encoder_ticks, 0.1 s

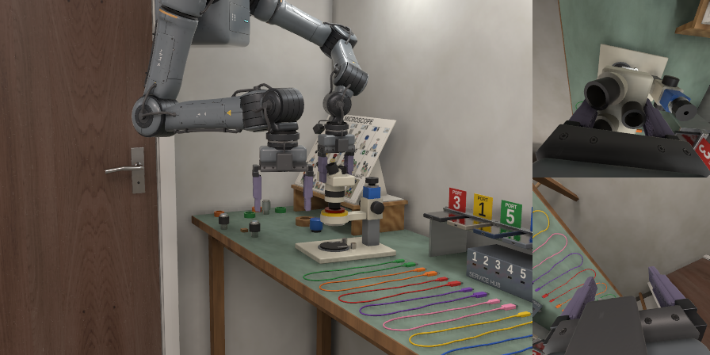R joints -22 -3 20 122 21 -101 35, 269 -380 248, 0 0 -100, -96 -27 0, 94. L joints 65 34 -105 108 -68 -29 103, 329 143 224, -1 0 -100, 85 53 0, 69. Torso joints 703. Base. Camera 511 -1732 528, -20 97 -16, 98 20 0
1803,2008,2273,3436,2284,894,2441,94,2782,2434,853,3279,1275,1722,3221,69,703,0,0,2048

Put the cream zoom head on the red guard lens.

1803,2008,2273,3436,2284,894,2441,94,2781,2435,853,3277,1277,1721,3218,59,703,0,0,2048
